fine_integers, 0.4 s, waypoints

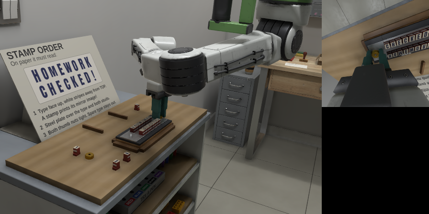R 654 71 61, 0 0 -100, 16 99 0, 22. Base. Camera 184 1010 487, 42 -84 -35, -88 -47 7
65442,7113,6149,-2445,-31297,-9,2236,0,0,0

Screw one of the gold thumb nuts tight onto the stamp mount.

65478,7051,6181,-1893,-31334,-7,3736,16,5,0
